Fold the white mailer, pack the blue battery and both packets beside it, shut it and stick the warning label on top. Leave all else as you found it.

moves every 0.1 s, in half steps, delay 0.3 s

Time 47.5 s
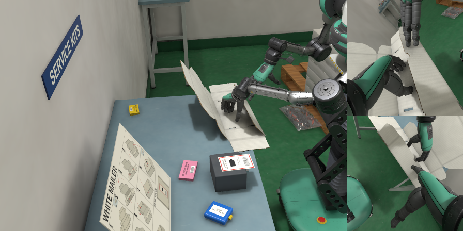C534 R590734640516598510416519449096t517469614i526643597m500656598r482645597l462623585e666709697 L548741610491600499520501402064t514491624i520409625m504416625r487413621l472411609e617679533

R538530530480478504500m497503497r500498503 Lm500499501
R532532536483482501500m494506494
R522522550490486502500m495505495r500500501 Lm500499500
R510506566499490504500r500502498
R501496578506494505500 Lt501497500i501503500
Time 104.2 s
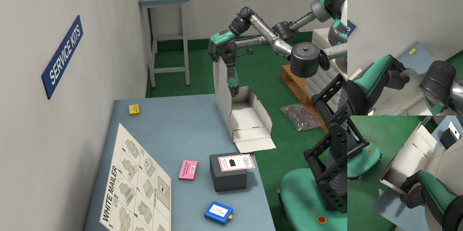C534 R550733640495594534512534407005t515532623i524552624m505553623r490543557l478541552e616685690 L531680630486599501599514497000t515461623i520448625m503451625r487452621l473450608e600652553

hold
Lt500472487i499517492m502512493r501504498
Lt500490497i500506498m500504498r501501499
Lt500500499i500499500m500499500r500499500
Lt500500499i499498500m500498500r500498500l500498500
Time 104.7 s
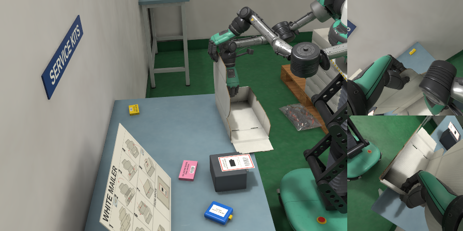C534 R550733640495594533512534407005t515532623i523552625m506552623r490543556l478542551e616685690 L531680630486599501599514497000t515461623i520448624m504451625r487452621l473450608e600652552

Lt500501500i500498500m500498500r500498500l500497500
Lt501501500i500497500m500498500r500498500l500497500
Lt501505500i500494500m500493500r500493500l500494500
Lt501510500i500488500m500486499r501489500l498486501
Lt500515501i500484501m501483500r500484500l499480501
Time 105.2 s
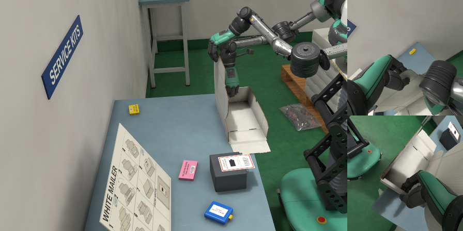C534 R550733640496594534512534407005t515532623i523552625m506552623r490543556l478542551e616685690 L531680630486599501599514497002t514464623i520446625m503448625r487449621l473448608e600652553

Lt500518501i500482501m501482501r501483500l498480501
Lt500519501i500482501m501482501r500481501l500481500
Rt503538480i495479488r500500499 Lt500519500i500482500m500481500r500479500l500484500
Lt500518500i501482500m500481500r500482501l501484498
Lt500518499i500482499m500482499r500481499l501486496
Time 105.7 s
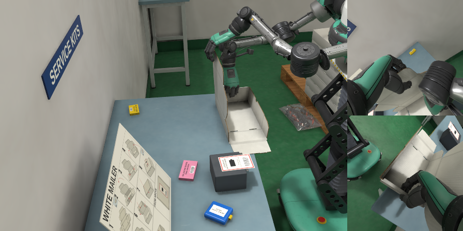C534 R550733640496594534512534407005t515532623i523552625m506553623r490543556l478542551e616685690 L531680630486599501599514497040t515481624i520426626m504427626r488430621l471425610e600652553

Lt500517498i500483498m500482499r500483500l501487495
Lr500484499l500489495
Lt500505499m500493500l500492496
hold
Lr500499500
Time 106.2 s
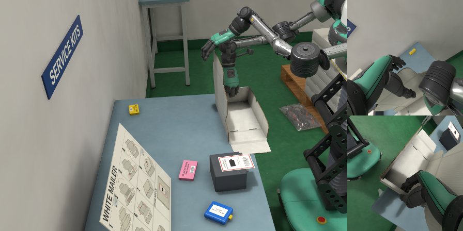C534 R550733640496594534512534407005t515532623i523552625m506552623r490543556l478542551e616685690 L531680630486599501599514497092t515507624i521400625m504401625r488403622l472403606e600652553

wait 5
L500498500
L501486499
L503468494
L505442483
L512426473
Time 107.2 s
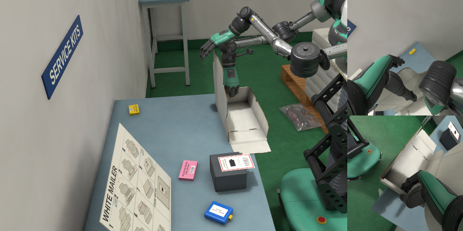C534 R550733640496594534512534407005t515532623i523552625m506552623r490543556l478542551e616685690 L531679630486599501599514497096t515512623i521395624m504394625r488393622l472395602e600652553

L532436456
L552460441
L568482430499500499500e524500418
L578498422499502499500
Rt502538481i495478489m499486492 L573514418498508496500
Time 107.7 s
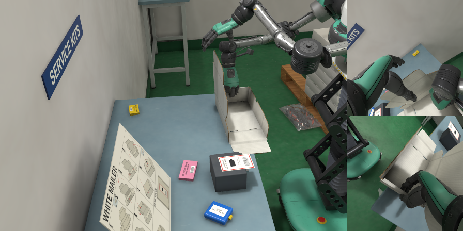C534 R550733640496594533512534407005t515532623i523552625m506552623r490543556l478542551e616685690 L536665623485599501599515497096t515512623i521395624m504394625r488393622l472395602e601648544

L566530417497516494500
L558542414497524494500
L552552412498528493500
L548556411497530492500
L548554411497532492500
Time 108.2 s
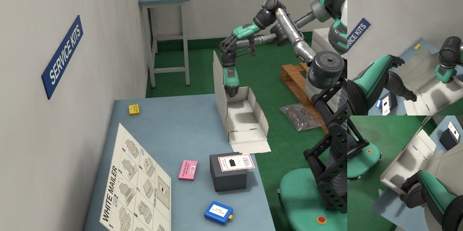C534 R550733640496594533512534407005t515532623i523552625m507552623r490543556l478542551e616685690 L555667602487599501598513489096t515512623i521395624m504394625r488393622l472395602e614652519

L546552412497532494500
L548552413497530494500
L548554413498530493500
L546554412498530493500
L548552411497530494500
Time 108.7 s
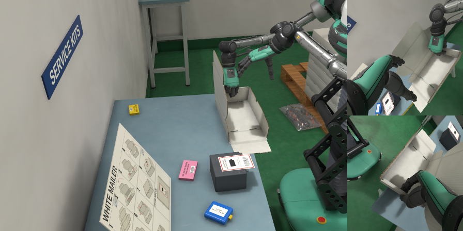C534 R550733640496594533512534407005t515532623i522552625m507552623r490543556l478542551e616685690 L567682578492600501592508461096t515512623i521395624m504394625r488393622l472395602e643651496

L546552412495532493500
L546552412495532493500
L546554412497530494500
L546556418498528493500e548474501
L547558429498526493500
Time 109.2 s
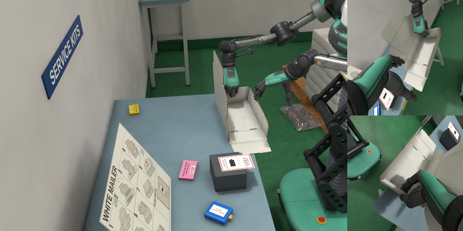C534 R550733640496594533512534407005t515532623i522552625m507552623r490543556l478542551e616685690 L580696555498600499577501436096t515512623i521395624m504394625r488393622l472395602e669637490

L549568459498518496500
L552584491
L553592514
L549586521500498500500
L530554517
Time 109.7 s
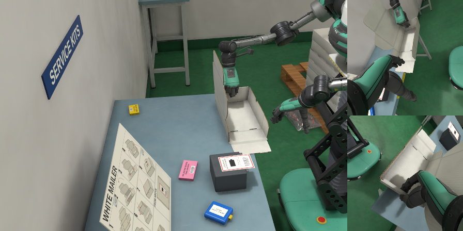C534 R550733640496594534512534407005t515532623i522552625m507552623r490543556l478542551e616684690 L593713538502600498563497422096t515512623i521395624m504394625r488393622l472395602e677632491

L512518508
hold
hold
L500500500
hold
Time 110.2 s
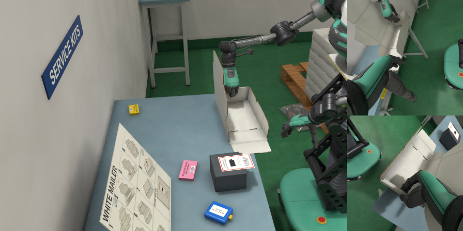C534 R550733640496594533512534407005t515532623i522552625m507552623r490543556l478542551e616685690 L601728541502600498563497423096t515512623i521395624m504394625r488393622l472395602e676633491

hold
L500502497
hold
hold
hold
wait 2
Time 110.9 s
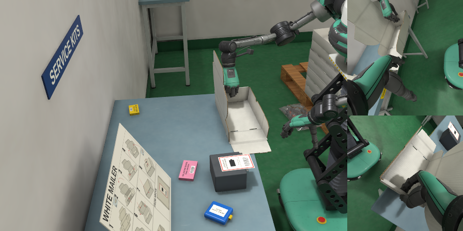C534 R550733640496594533512534407005t515532623i522552625m507552623r490543556l478542551e616685690 L601728541502600498563497423096t515512623i521395624m504394625r488393622l472395602e676633491

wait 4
R499502501496498499500t501533485i496482490m498490495
R500502503489498498500t500527489i497485492m498493497
R500502506484500496500t499523492i497487494m499495498
R500504506483500498500t499520493i496490495m500497499
R499504504483500498500t499518494i496491496m500498499
R499506504483498498500t499516495i498489495m500498499
R497506503481498496500t499514496
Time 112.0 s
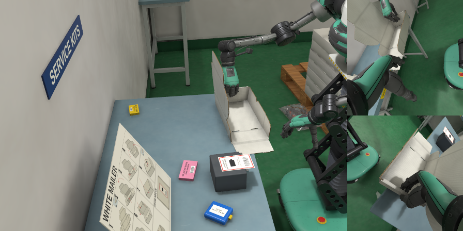C534 R550733640497597526512526404005t514532623i525551625m506552623r490543556l478542551e617685691 L601728541502600498563497423096t515512623i521395624m504394625r488393622l472395602e676633491

R496506504481500496500t499513496
R497508506483500498500i498490496m500499500
R499508504482500499500t500512496
R497508506480500498500t500512497
R497510506481500496500i498491496
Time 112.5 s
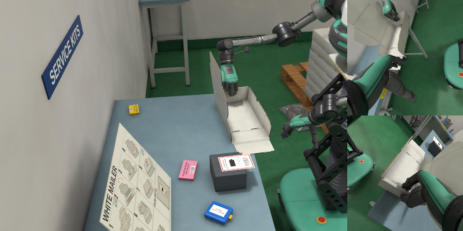C534 R550733640499600508513508401005t513533623i523552625m506553624r490543556l478542551e619687693 L601728541502600498563497423096t515512623i521395624m504394625r488393622l472395602e676633491

R499510504481500496500t500511497
R499510504481500496500m499498499
R499512504481498496500
R499512504481498496500
R499512504481500496500
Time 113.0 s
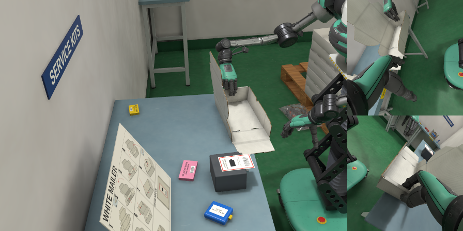C534 R550734640501600491512491401005t513533623i524552625m507553624r490543556l478542551e621689694 L601728541502600498563497423096t515512623i521395624m504394625r488393622l472395602e676633491

R499514504483500498500
R499518501t501510498i497490496m500497499
R499524501496498499500
R500526500
R500524500
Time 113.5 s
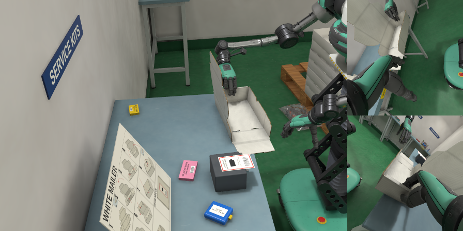C534 R550734641503597475512475404005t513534623i524553625m506554624r490543556l478542551e622690694 L602728541502600498563497423096t515512623i521395624m504394625r488393622l472395602e676633491

R500524500t502509497i497488495
R500530500
R500534500t503512496i497492497m500494497 L496500502499500499500
R501538501
R501538501
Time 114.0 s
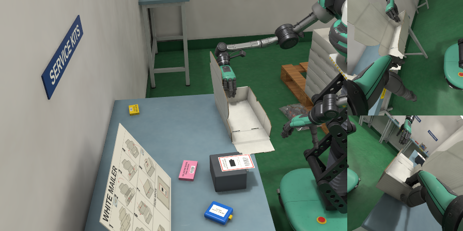C534 R549736641502597474513474404005t513533623i524553625m506554625r490543555l478542551e621690693 L602728541502600498563497423096t515512623i521395624m504394625r488393622l472395602e676633491

R501538501 L494502500500500500500
hold
hold
hold
L493500499
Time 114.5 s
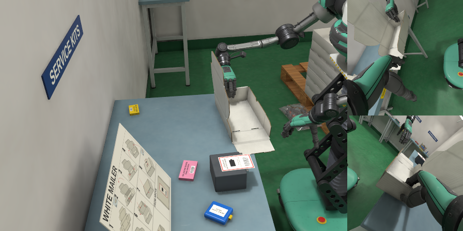C534 R549737641501597474514474404005t514534623i523553625m506553624r490544555l478542551e622690693 L602728541502600497563497423096t515512623i521395624m504394625r488393622l472395602e676633491

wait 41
R501526501
R501518501t504522491i497487494m499490494r500499501l501499501
R503510500t506535482i496480489m498483489
R501504501500502494500t506537481i496478489
R503502506500504494500t507538480i496477488m498481488
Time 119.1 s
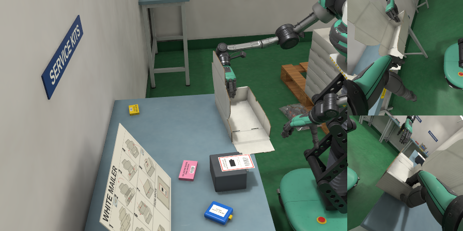C534 R549737641501597474514474404005t514534623i523553625m507553624r490544555l478542551e622690693 L602728541502600497563497423096t515512623i521395624m504394625r488393622l472395602e676633491

R506502514500508497500l500501500
R507502525500512497500i495477488m498480488
R510502534500516497500 L501500501
R510502536500520497500
R508504535500518497500
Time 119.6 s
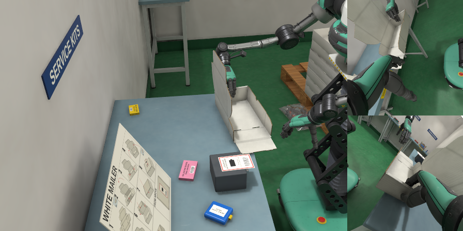C534 R550736642502597475511475404003t513535623i523552625m506553624r490543556l478541551e623691694 L601728541502600497563497423096t515512623i521395624m504394625r488393622l472395602e676633491

R507504528499514499500
R505504521499510499500
R503504511500506497500t509539478i494479489r500500499
hold
hold
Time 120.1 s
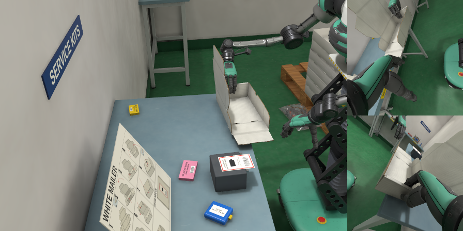C534 R552736650498597474496474403003t513534623i524551625m506553625r490543556l478542551e632695702 L601728541502600497563497423096t515512623i521395624m504394625r488393622l472395602e676633491

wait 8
Rt510539479
hold
hold
hold
hold
hold
Rt511539478i494478488m498479487
hold
hold
hold
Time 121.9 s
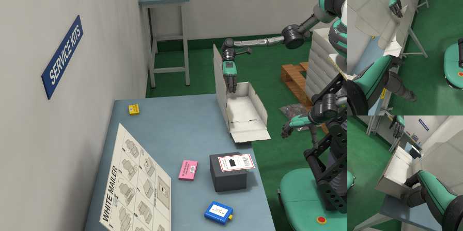C534 R552736651498597474494474403003t513534623i524551625m506553625r490543556l478542551e632695702 L601728541502600497563497423096t515512623i521395624m504394625r488393622l472395602e676633491

hold
R500500500500500500500
hold
hold
hold
